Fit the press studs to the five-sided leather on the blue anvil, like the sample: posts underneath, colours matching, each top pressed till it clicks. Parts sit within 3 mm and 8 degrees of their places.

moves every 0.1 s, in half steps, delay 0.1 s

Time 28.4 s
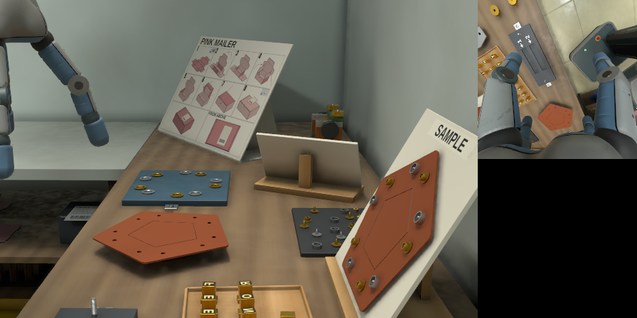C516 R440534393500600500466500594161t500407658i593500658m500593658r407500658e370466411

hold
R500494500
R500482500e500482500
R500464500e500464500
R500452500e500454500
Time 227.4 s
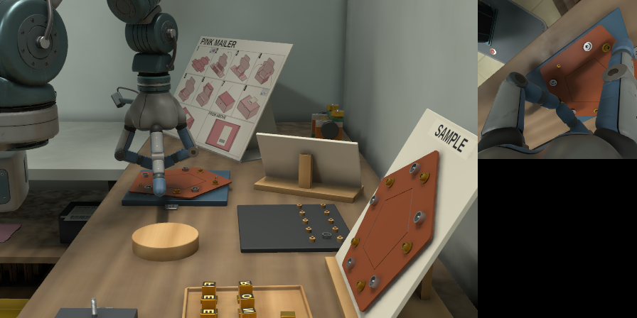C516 R457580516500600500598500520002t500490627i619500643m500510627r380500642e439457479

R468524525500478500500
R487522510501484502500
R498514501501492502500
hold
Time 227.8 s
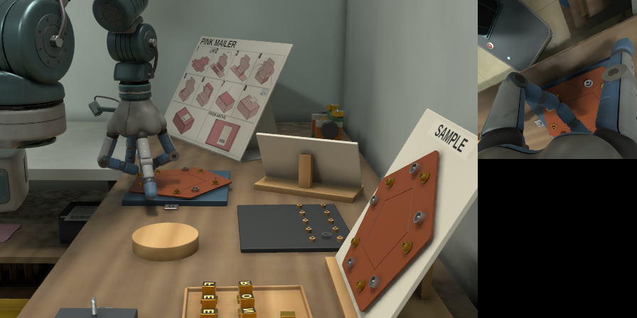C516 R451585521500600500594500533002t500490627i619500643m500510627r380500642e438459484

hold
R500498500500500500500
R500500500
R500508500
R500514500
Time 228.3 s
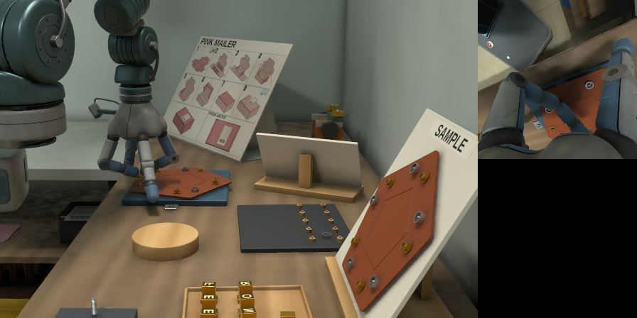C516 R451586521500600500594500534002t500490627i619500643m500510627r380500642e439459485

R500516500
R501516502
R500518500
R500520500
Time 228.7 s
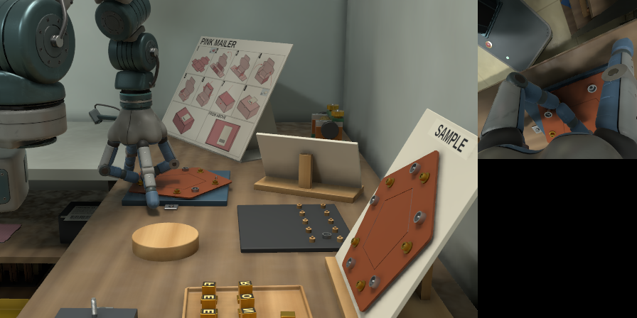C516 R452589521500600500594500534002t500490627i619500643m500510627r380500642e439461487

R500524500t500500501
R499530498m500499502
R501528497
Rm500499504
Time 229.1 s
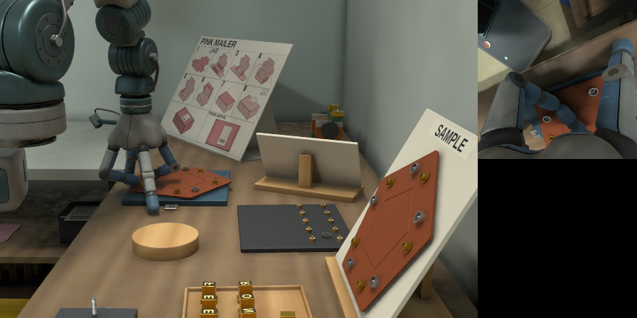C516 R451591521500600501594499534003t500490623i619500643m500511623r380500642e440462489

hold
hold
R501504497t500500502m500499502
R501488497t500500501m500500501
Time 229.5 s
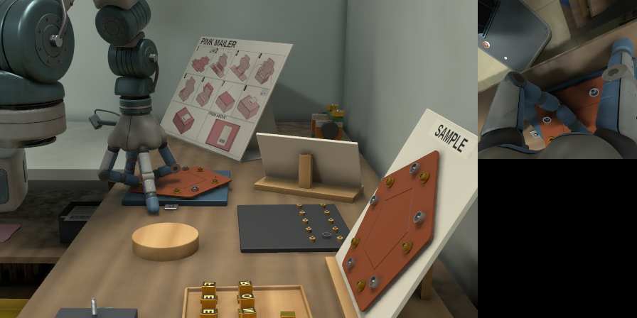C516 R451590521500600501594500534003t500490624i619500643m500511623r380500642e440462488

R501478497t500498499m500501499
R503468496t500498499
R518462487500494500500t500497501i502500498m500502501r498500498
R536460475500488500500t500497503i504500497m500503503r497500497
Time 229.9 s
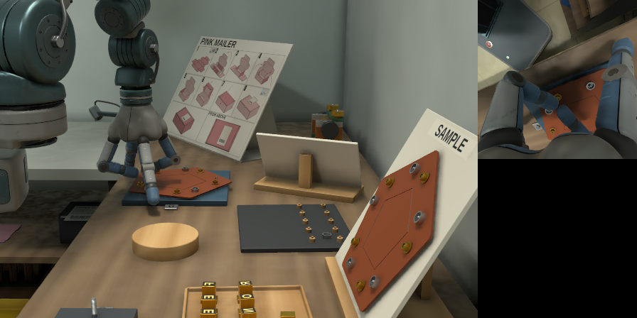C516 R453584520500600500593500536006t500488624i619500643m500512623r380500642e439458483

R558466456500482500500t500497503i504500496m500503504
R572476445500478500500m500503503r497500497
R583488439500476500500t500498501i502500498m500502502
R585494438500476500500t500499501
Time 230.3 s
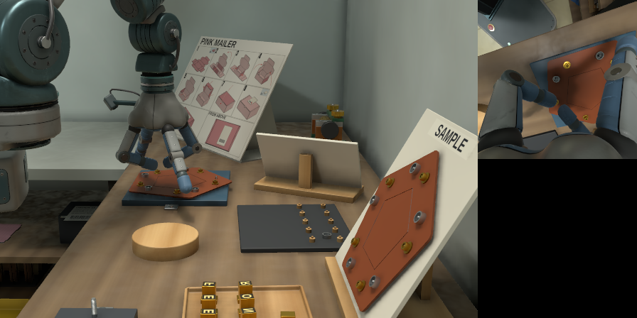C516 R467579509500600501587500550012t500485627i623500639m500515627r377500639e443456473

R585498438500476500500i501500499
R583498439500476500500
R583500439500476500500e529516463
R582500438500476500500
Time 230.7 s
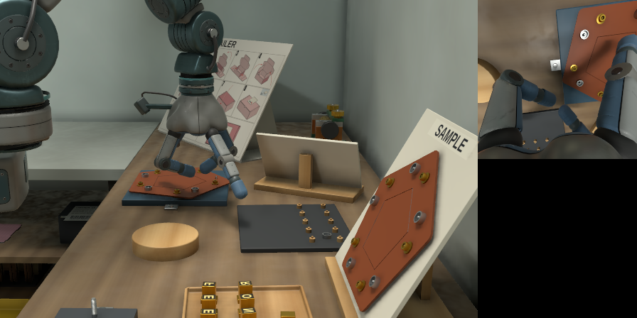C516 R483578498499600501578500563013t500484627i624500639m500516627r376500638e448457467

R584500437500474500500
R585500438499474498500
R583502439499476498500
R583500439500476500500
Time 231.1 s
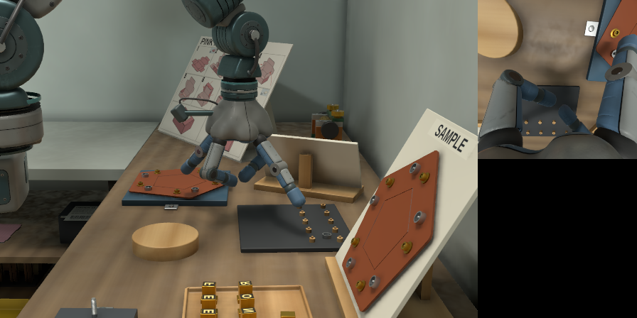C516 R501578484498600501565500576013t500484627i624500638m500516627r376500638e456461460

R583500439500476500500
R583504439500476500500
R583508439499476498500
R581510440499476498500
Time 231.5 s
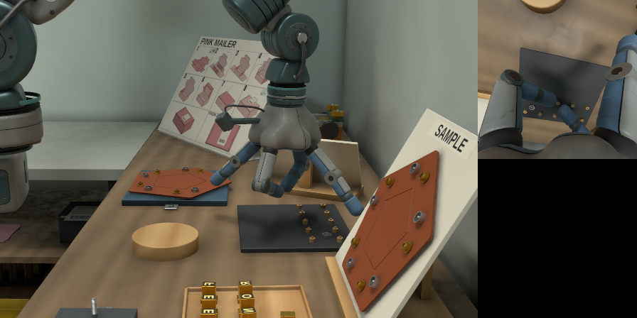C516 R518579471497600502550500587013t500484627i624500638m500516627r376500638e465467455

R568516450500476500500
R553522463500476500500
R532524480499480498500
R513520490499486498500
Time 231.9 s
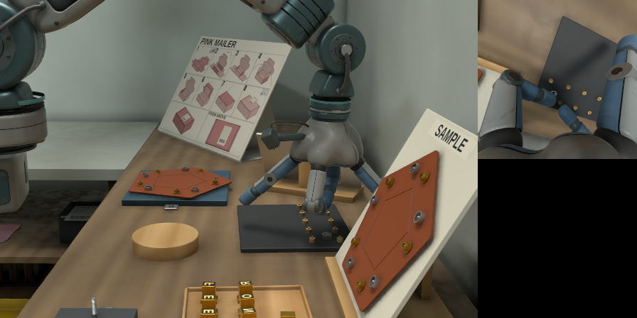C516 R532583462496600501534500594013t500484627i624500638m500516627r376500638e475476451

R502512499499492498500
hold
hold
hold
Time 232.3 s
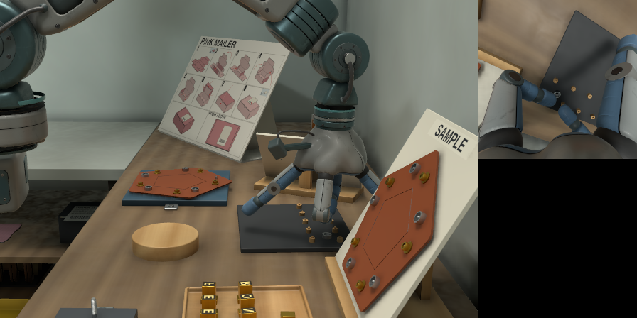C516 R532585461497600501529500596013t500484627i624500638m500516627r376500638e476478451

R500510500
R502522499
R502530499
R500530500e508522498
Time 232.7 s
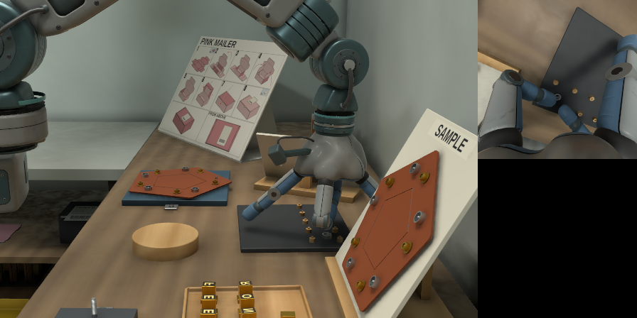C516 R532589461497600501529500596013t500484627i624500638m500516627r376500638e478480451

R500524500
R500514500
Ri501500499
R498506501
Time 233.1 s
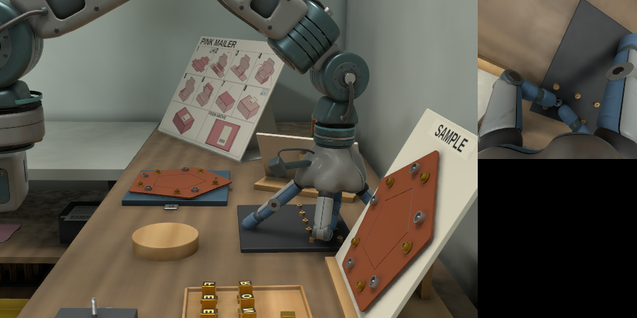C516 R533592461497600501529500596013t500484627i626500636m500516627r375500637e478482451

hold
Rr501500501
Rt500505500i498500502m500495500
hold
Rt500505500r501500501
R498504501500500500500t500501500m500500501
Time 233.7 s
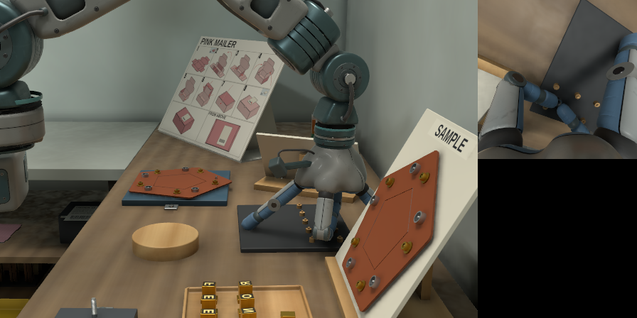C516 R533592461497600501529500596006t500488628i625500637m500513628r375500637e478482451

Rt500500499i497500503m500499499r503500503
Ri496500504r505500505
Rr506500506
Rt500501500i495500504r505500505
Ri495500505m500499499
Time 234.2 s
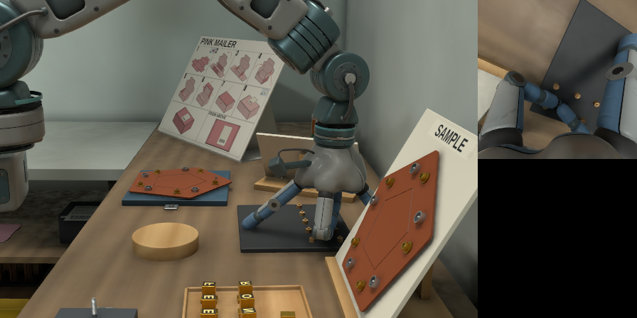C516 R533592461497600501529500596006t500488627i625500637m500512627r376500638e478482451

R498504501
R498492501i494500506
R497478502
R488458511
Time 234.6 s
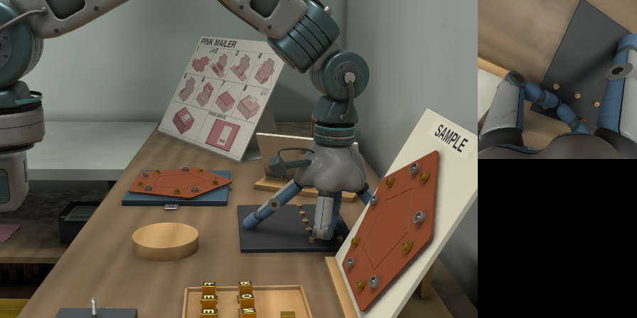C516 R532590461497600501529500596006t500488628i622500640m500512627r378500640e477481451

R473442522t500501499i499500501
R453440543
R434446558
R424458568
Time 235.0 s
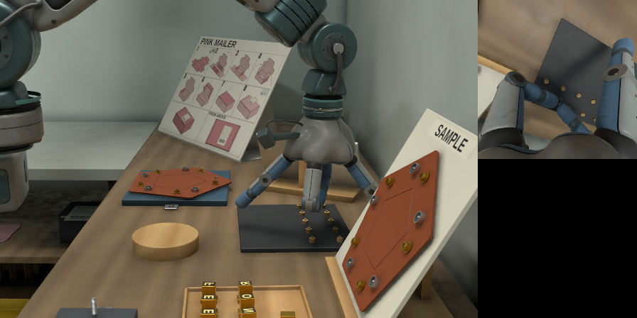C516 R525579468497600501529500596006t500488628i619500642m500512627r380500642e468470453

R418466571501502502500
R418474574501508502500
R418478574500518500500e449470524
R420482577500528500500e452476525
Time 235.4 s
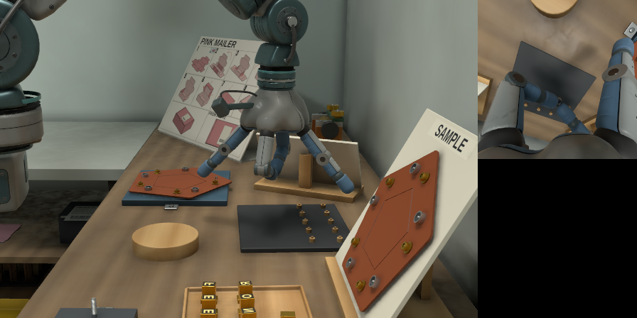C516 R508572483498600501533500594006t500488628i619500642m500512627r380500642e457461459

R421484579501536502500e460480527
R426488585501538502500
R435496592500538500500
R449508597500540500500
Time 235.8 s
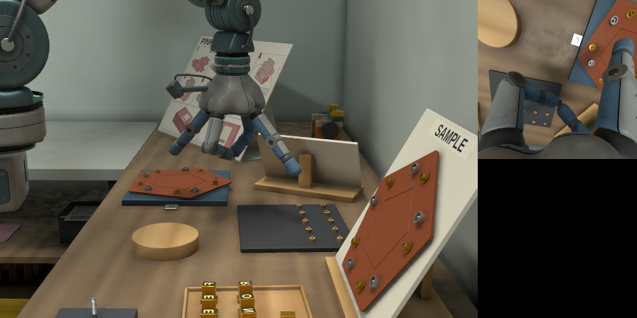C516 R492569500499600501556500583006t500488628i619500642m500512627r380500642e449458466

R466520602500540500500
R486534602500540500500
R501546596500538500500
R509552577500538500500
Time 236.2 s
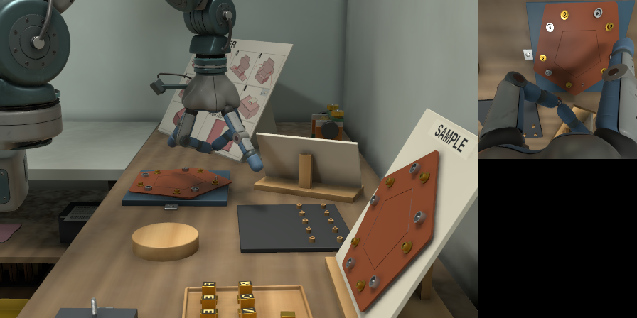C516 R486573519500600501576500565006t500488628i619500642m500512627r380500642e451460478

R509552552500538500500
R504542528500532500500
R501528511501524497500
R501512502501514497500
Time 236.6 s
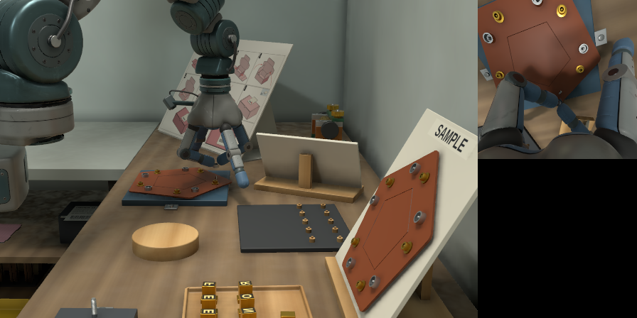C516 R488584531499600500591501541006t500488628i619500642m500512627r380500642e457468492

R499504498e498504497
Re499508494
hold
hold
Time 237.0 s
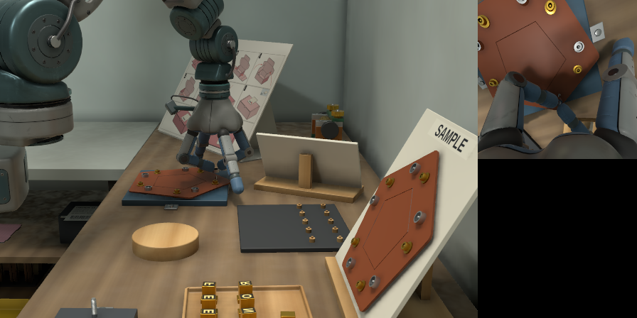C516 R488585531500600500593500537006t500488628i619500642m500512627r380500642e456469491

R501508502
R503516501
R500516500
R500514500
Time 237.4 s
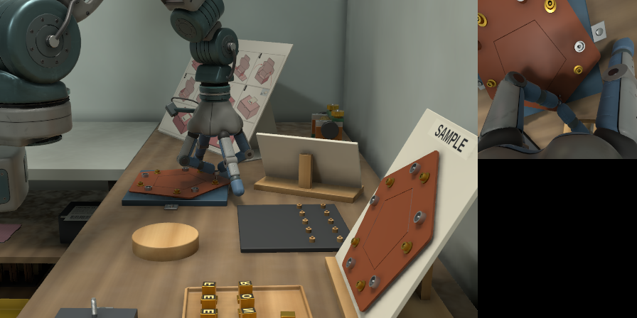C516 R488587531500600500593500537006t500488628i619500642m500512627r380500642e457470492

R500518500
R500522500
R500524500
R500530500
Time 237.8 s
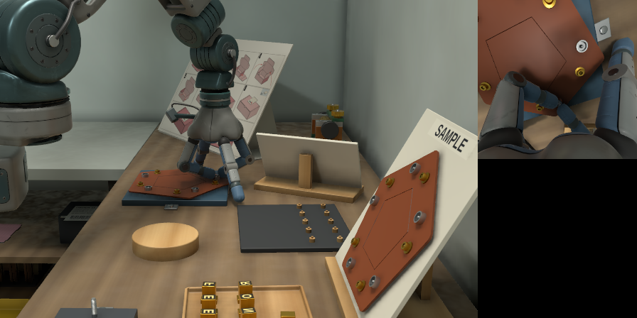C516 R488590532501600500593499537006t500488626i619500642m500513625r380500642e458471493

R500530500
hold
hold
R499506498t500500502
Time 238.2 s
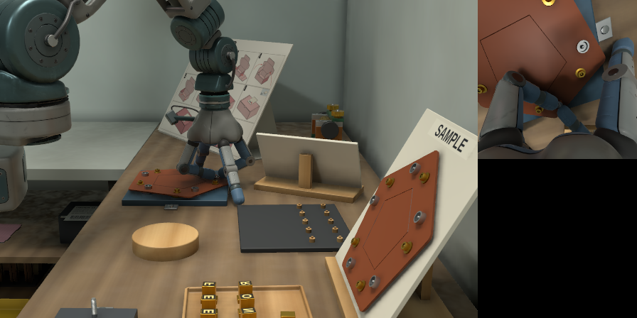C516 R488591532501600501593499537006t500488623i619500642m500514623r380500642e458472493

R499490498t500500501m500499501
R500480500t500500499m500500499
R500470500m500501498
R501456506
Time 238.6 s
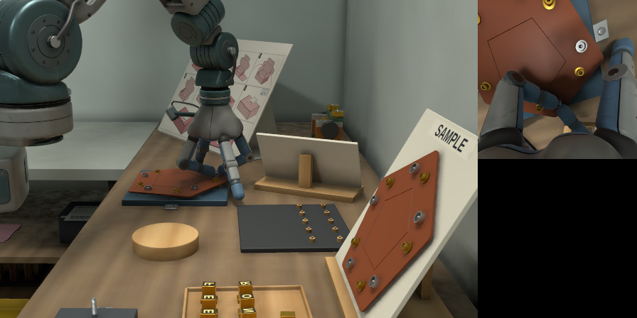C516 R488587532500600500593500537006t500488624i619500642m500513624r380500642e457470492

R503446514t500498500i501500499r499500499
R504446523t500497502i503500498m500501502r498500498
R506454531t500497503i503500497m500501503r497500497
R505468529t500498503i503500497m500502503r497500497
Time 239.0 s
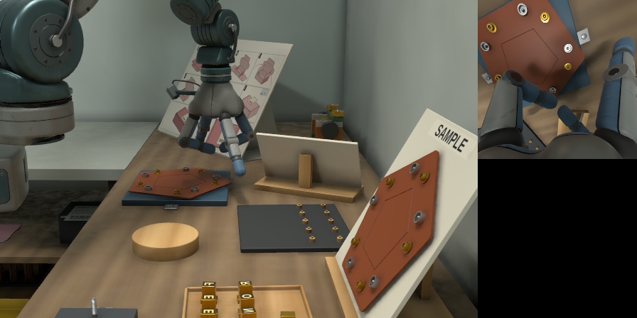C516 R489576536500600500593500537010t500486625i621500641m500514625r379500641e455465491

R503482521t500498502
R500492509i502500498m500501501
Rr499500499
hold
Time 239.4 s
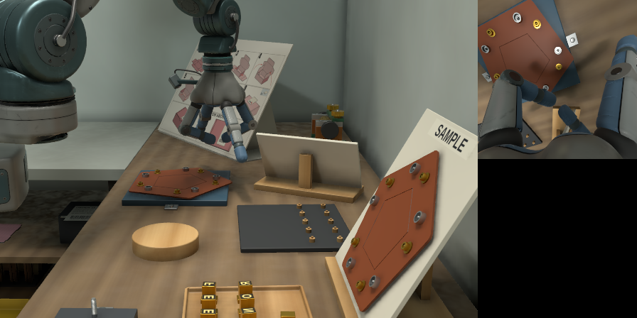C516 R489573539500600500593500537013t500484627i624500638m500516627r376500638e455465492

hold
Rt500503503i496500504m500500504r504500504
Rt500514512i480500515m500502518r523500517
Rt500528516i439500530m500505532r561500530
Rt500537511i416500527m500513535r584500526
Rt500534501i421500515m500507524r578500515
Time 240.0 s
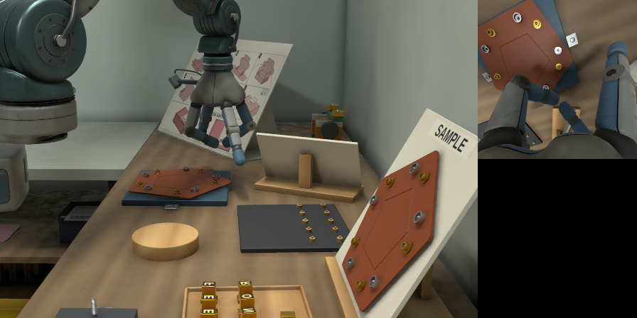C516 R489573539500600500593500537000t500502643i593500659m500519650r409500660e455465492

Rt500523495
Rm500497502
Rt500507494i490500498m500495499r506500499
Rt500500499i492500494m500485492r507500493
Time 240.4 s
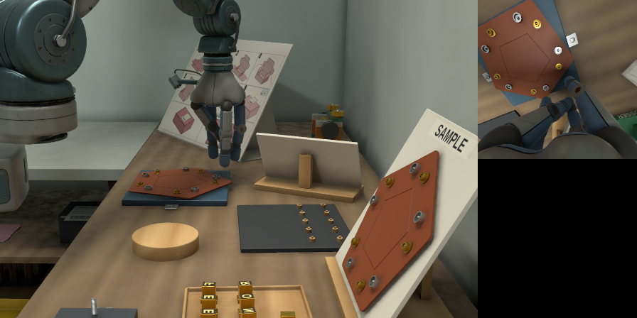C516 R489573539500600500593500537000t500523647i528500668m500533668r472500668e455465492

Rt500488506i490500480m500487477r508500478
Rt500479510i494500464m500487462r507500466
Rt500482509i500500462m500492464r501500462
Rt500486507i503500476m500492470
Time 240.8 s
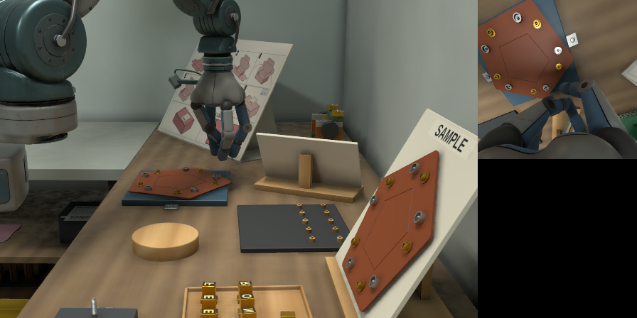C516 R489573539500600500593500537000t500517649i517500652m500529655r482500652e455465492

Rt500492503i503500490m500501488r497500488
Ri502500496m500503496r497500497
Ri501500496m500501496r499500497
R502494499m500499496r500500497
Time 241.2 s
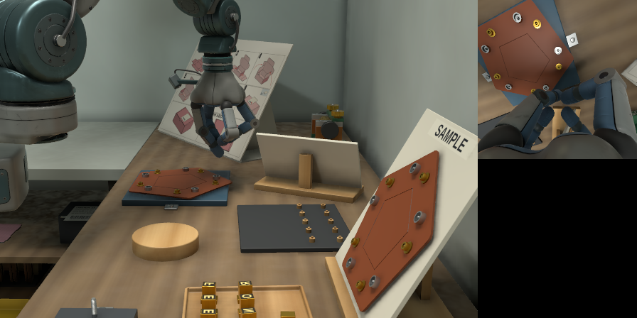C516 R489573539500600500593500537004t500500657i520500628m500523628r479500628e455465492

R502480499
R508464489500498500500t500501500m500498499
R514452472500494500500m500499500
R526450449500488500500
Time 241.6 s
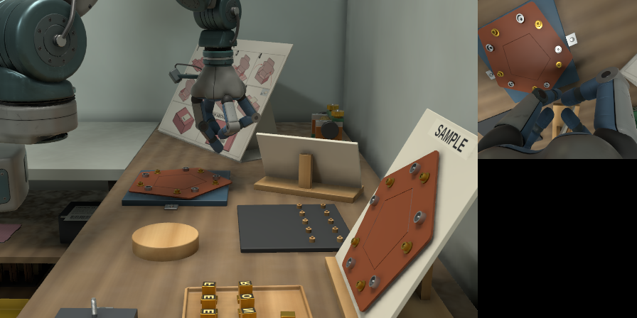C516 R490568537500600500592500538003t500499658i521500624m500521624r479500625e453462488

R539454427501484502500
R548470411501484502500
R551492403498482501500
R551510403498482501500
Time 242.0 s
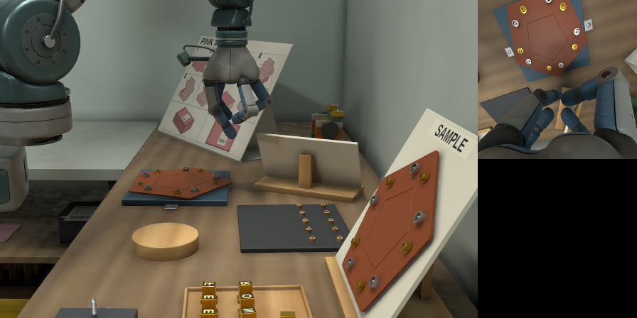C516 R497560524500600501588500547002t500500658i521500624m500521624r479500625e453459479

R553520406500482500500e518510451
R552528404499482498500e522520453
R550532405499482498500e525518458
R549536408500484500500e529518463
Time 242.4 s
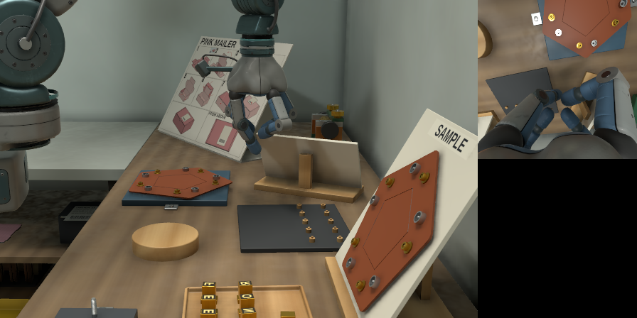C516 R509565501500600500580500560002t500500658i521500624m500521624r479500625e459462466

R551538407500484500500e531520462
R546538414499482498500e529524465
R536534429499482498500
R524530452500484500500
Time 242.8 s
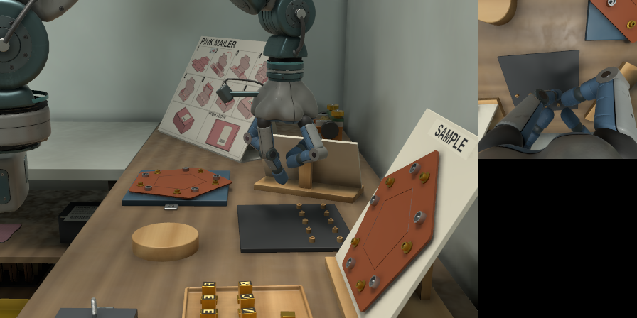C516 R519573482500600500572500570002t500500658i521500624m500521624r479500625e465467459

R515524473500488500500
R508516489499492498500
hold
R498502501
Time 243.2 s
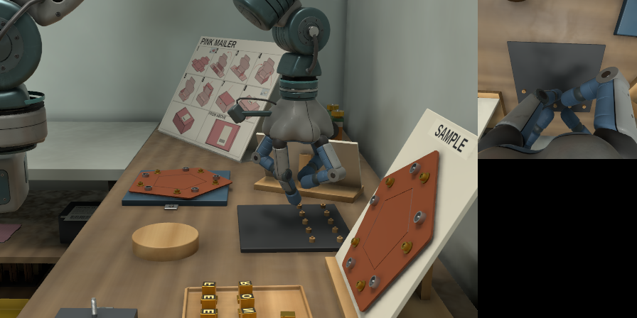C516 R522577477500600500566500575002t500500658i521500624m500521624r479500625e467469458

hold
hold
R500512500
R500522500
